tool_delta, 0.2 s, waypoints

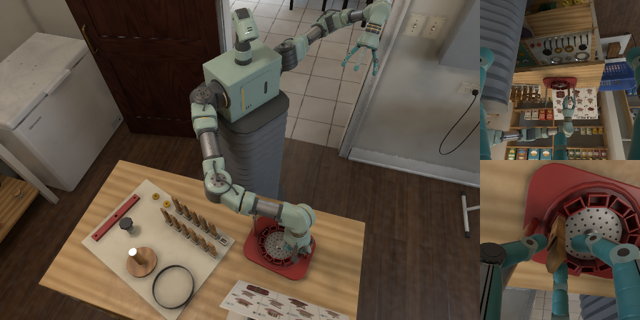R 161 1145 419, 4 100 -1, -75 4 66, 30, tips 0 -25 147, 19 11 146, -19 12 146. L 491 916 1145, -28 82 -51, 95 29 -6, 142, tips 0 82 147, 71 -41 147, -71 -41 147. Base. Camera 1279, -3 81 58, 100 4 0

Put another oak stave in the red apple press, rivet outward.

R500499478500500497494t500504498i496497498m504497499 L500500500500500500500
